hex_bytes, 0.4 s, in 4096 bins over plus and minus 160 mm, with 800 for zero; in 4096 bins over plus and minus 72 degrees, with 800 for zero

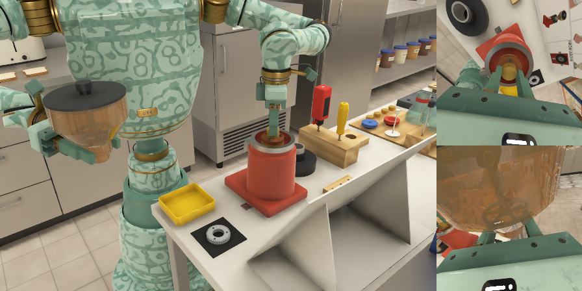R -220 294 530, 86 18 -48, -48 -1 -88, 52. L 126 381 771, -1 100 -1, -11 -1 -99, 31. Base. Camera 1374, -2 49 87, 100 3 0

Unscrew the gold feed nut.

8008008008008008009FA7FE8057FF8058032BEFD5800800800
